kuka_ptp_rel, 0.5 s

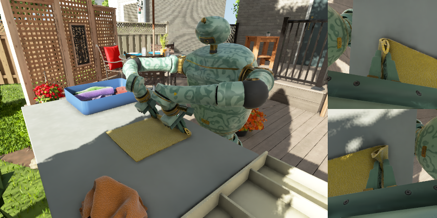R joints 113 22 -99 89 -97 119 111, 464 -81 833, -53 -1 -85, -84 -9 53, 7. L joints 115 27 -101 94 163 -117 15, 460 112 835, -53 0 -85, 85 2 -53, 7. Torso joints 151. Base. Camera 975 620 1232, -58 -72 -39, -78 62 1

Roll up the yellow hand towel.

R: PTP_REL {A1 0.41, A2 -0.28, A3 -0.17, A4 -0.98, A5 -1.68, A6 -1.62, A7 -0.07}
R: GRIP(43.9)
L: PTP_REL {A1 -0.37, A2 -0.44, A3 0.72, A4 -1.31, A5 -3.44, A6 0.57, A7 -0.91}
L: GRIP(44.4)
